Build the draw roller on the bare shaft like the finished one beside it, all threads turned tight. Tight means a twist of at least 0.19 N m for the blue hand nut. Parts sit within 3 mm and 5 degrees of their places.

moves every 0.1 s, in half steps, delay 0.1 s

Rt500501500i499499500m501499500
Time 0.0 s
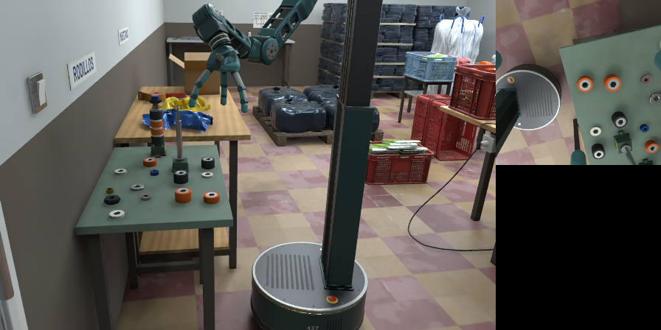C521 R480572544493599489417500556147t500416653i572542653m428542653e510540605

Rt500506500i492495501m508495501
Rt500506501i486492503m525486506
Rt500507501i486492503m525486505
Rt500508501i487492502m525486503
Rt500507500i490494500m525486499
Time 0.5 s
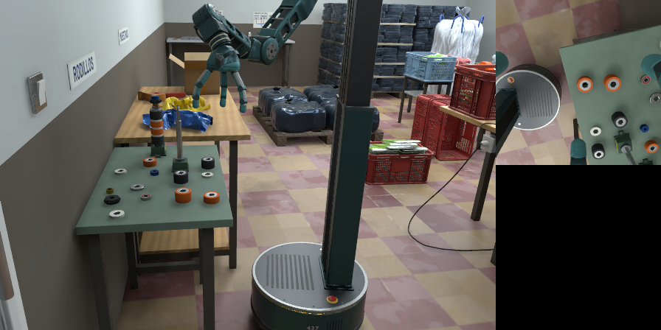C521 R480572544493599489417500556119t500423654i559534655m450529658e510540605

Rt500508500i492495499m524486497
Rt500509499i493496498m524486495
Rt500511499i493496498m523487492
Ri494497498m522487490
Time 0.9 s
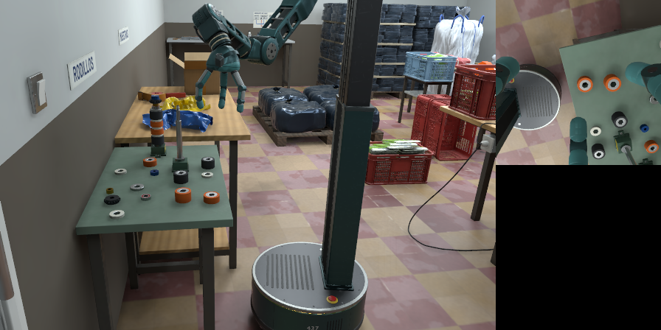C521 R480572544493599489417500556080t500435653i548528654m478513654e510540605

Rm521488488
Rm520489486
Rm518490484
Rm517490483
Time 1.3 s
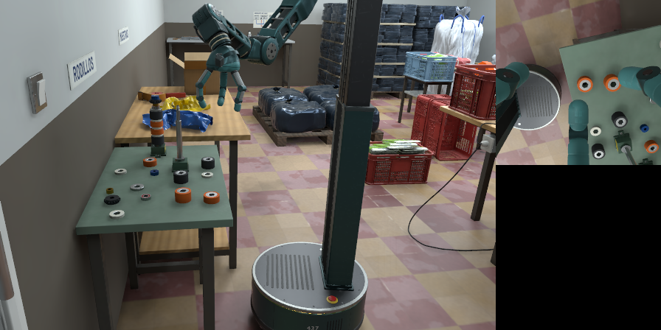C521 R480572544493599489417500556059t500441653i544525653m503498640e510540605

R500502500m513493483
R500510500m508495486e500510500
R500520500m504498489e500522500
R500530500m502499490e500532500
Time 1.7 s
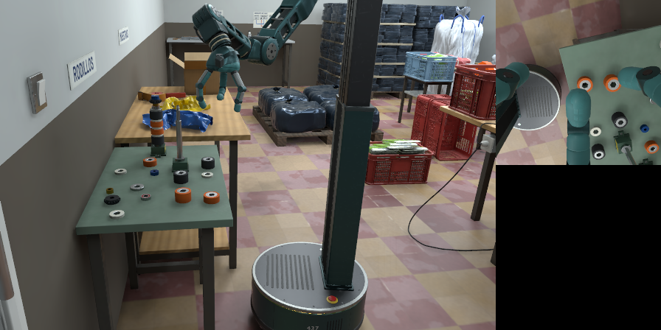C521 R480574544493599489417500556070t500441653i544525653m518489621e510543605

R500536500m501499491e500538500
R500544500m501500491e501542502
R500552500t500504499m500500491e502546504
R500552500t500505498m499500491e501546502
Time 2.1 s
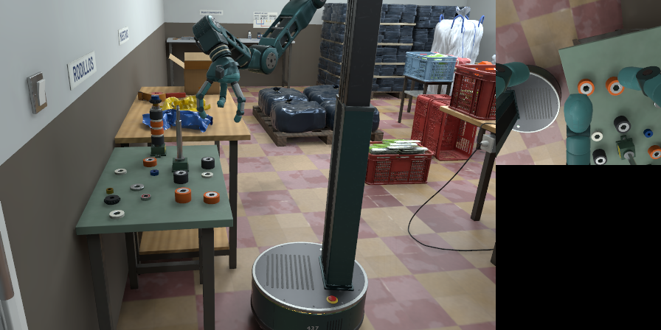C521 R480583543493599488417500556071t500441653i544525653m520489609e510551606

R501548502m499501492e501546502
R501540502t500504498m499501494e500542500
R500538500t500504498e500540500
R500540500t500504498e500540500
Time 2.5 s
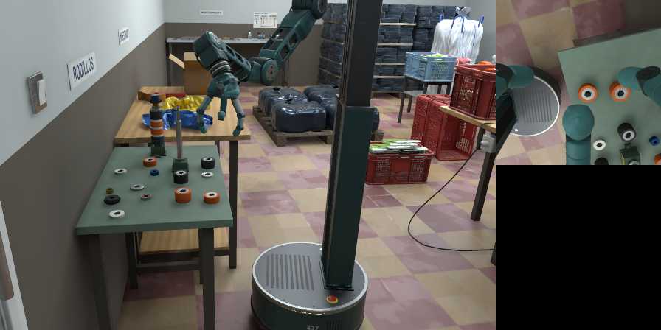C521 R480593544493599489417500556066t500447650i544525653m519489600e511561606

R500540500t500504498e500540500
R500538500t500503498e500540500
R500540500e500540500
R500540500e500540500
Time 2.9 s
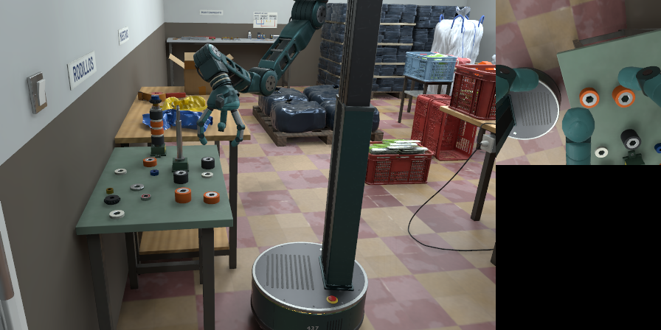C521 R480602543493599489417500556063t500452648i544525653m518489599e511570606

R501542502e500542500
R500538500e500542500
R500542500e500542500
R500540500e500540500
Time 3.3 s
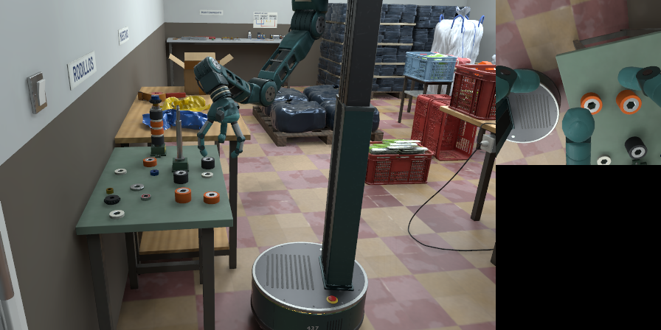C521 R480610543492599489417500556063t500452647i544525653m518489599e511579606

R501540502e500540500
R500536500e500540500
R500542500e500542500
R498542501e500542500
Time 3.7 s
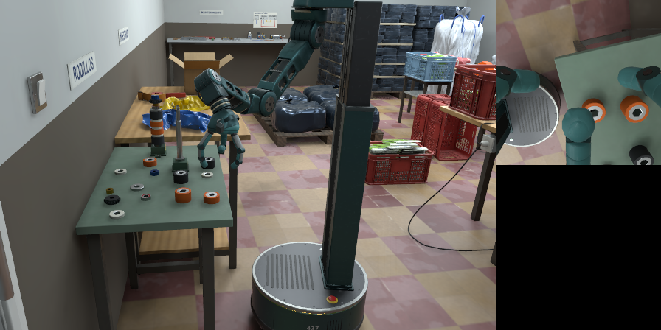C521 R480621543492599488417500556063t500452647i544525653m518489599e511588606

R498542501e500542500
R500540500e500542500
R500536500e499540498
R500528500e499538498
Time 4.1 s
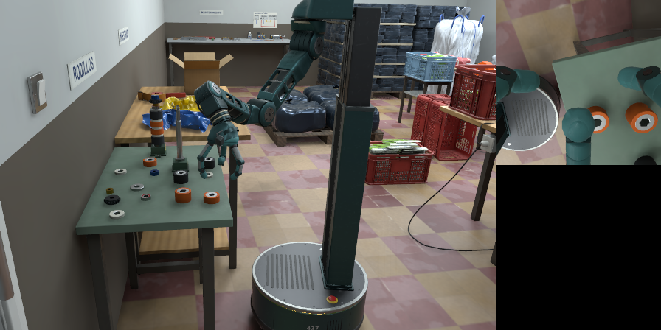C521 R480629544493599489417500556063t500452647i544525653m518489599e510597606

R500518500e499526498
hold
R500502500
hold
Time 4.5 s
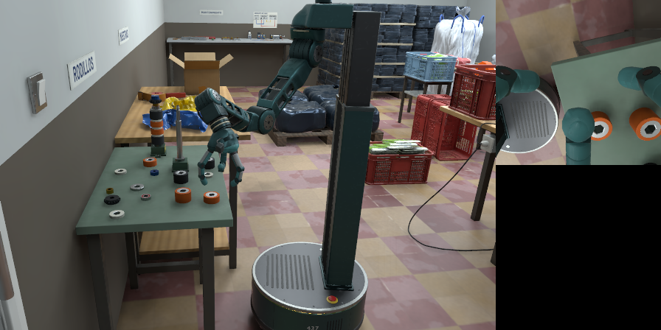C521 R480631544492599489417500556063t500452647i544525653m518489599e510600605

hold
hold
R492506517495510504500t500500499
R482512534491520508500
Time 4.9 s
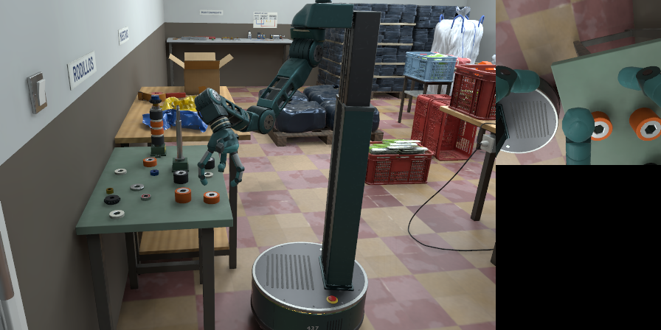C521 R479633546490599487420500560063t500452647i544525653m518489599e511602607

R471518558487532514500
R462520575484542518500t500501499
R457524592479550522500
R455524602476556525500t500502499
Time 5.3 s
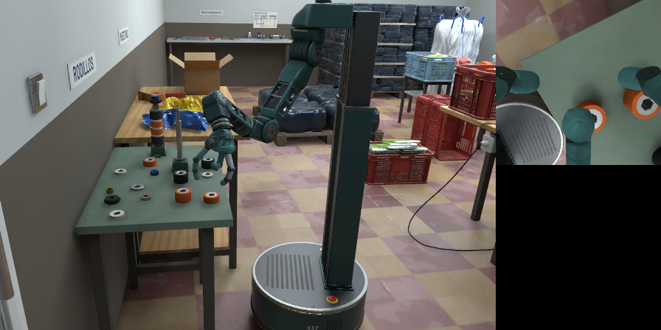C521 R469637563471593480444500583062t500453646i544525653m518489599e517616622

R454522607477558527500
R456520606477558527500
R456520606477560527500
R457520608478560529500
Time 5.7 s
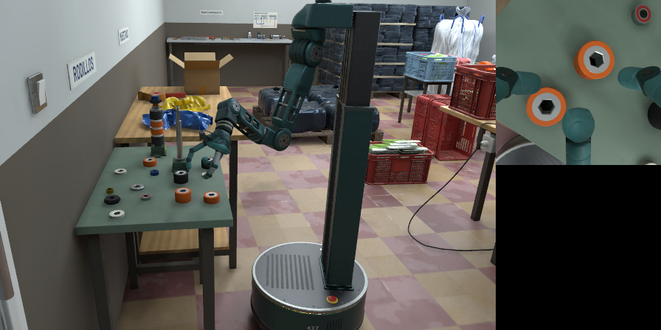C521 R460640583448583482479508597061t500454645i544525653m518489599e534628641

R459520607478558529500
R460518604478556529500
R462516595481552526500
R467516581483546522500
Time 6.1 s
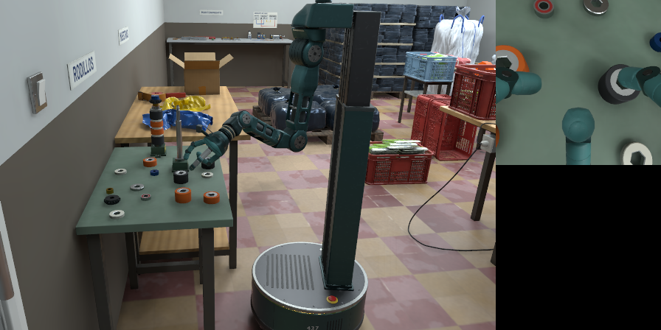C521 R451644606427569495517524596061t500454645i544525653m518489599e550632653

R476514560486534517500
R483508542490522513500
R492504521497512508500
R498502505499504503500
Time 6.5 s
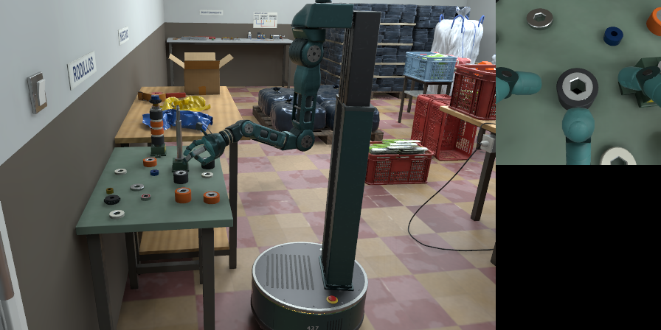C521 R447645616421561504531534589061t500454645i544525653m518489599e556632656

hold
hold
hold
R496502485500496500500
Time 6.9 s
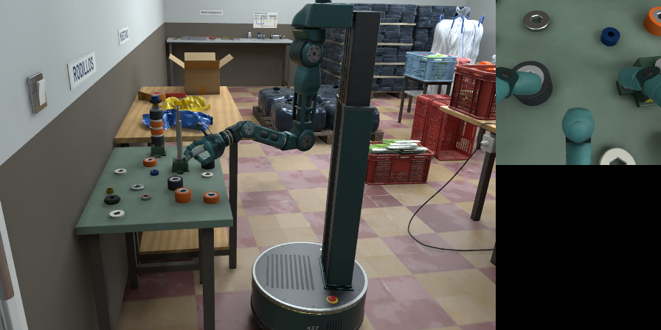C521 R447645616421561504531534589061t500454645i544525653m518489599e556632656

R491502469500492500500
R487502454500488500500
R487502445500484500500
R490502450500486500500
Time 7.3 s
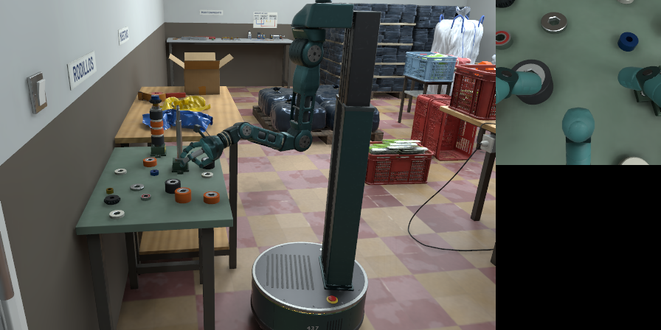C521 R444646607421561498524534591061t500454645i544525653m518489599e551632653

R493502464500490500500
R496500480500494500500
hold
hold
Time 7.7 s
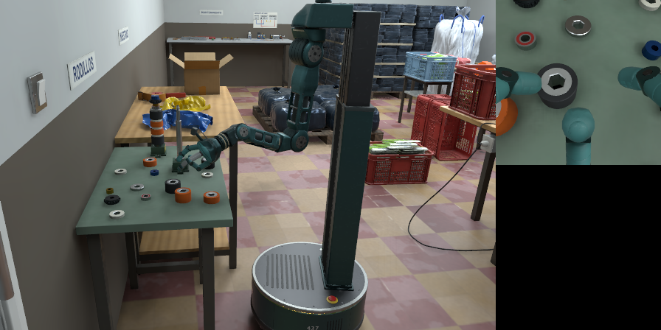C521 R443646601421561494519534592061t500454645i544525653m518489599e548632652

hold
R496502500500494500500
R493504499500486500500
R489506496500480500500
